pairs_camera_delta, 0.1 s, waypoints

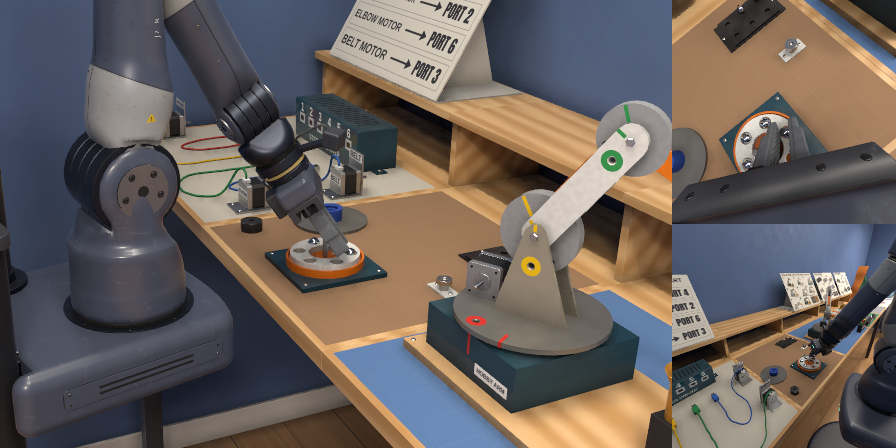R 3 26 1321, 54 77 35, 6 38 -92, 14. Camera 573, 3 -93 -38

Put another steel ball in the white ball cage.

position x=+0 y=+8 z=+3 grip=-6
